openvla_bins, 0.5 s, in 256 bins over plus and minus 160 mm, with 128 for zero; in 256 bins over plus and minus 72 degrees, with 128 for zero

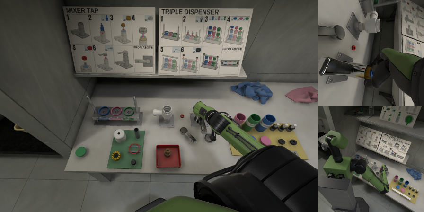R 238 17 827, 42 -13 90, -84 -43 33, 28, tips 15 17 124, 15 77 125, 6 43 74, -10 40 66. Base. Head -25 53. Camera 787, 0 -60 -80

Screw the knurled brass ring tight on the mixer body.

129 130 127 144 118 104 48 128 134 128 128 122 128 128 128 128 128 128 128 128 128 128 128 128
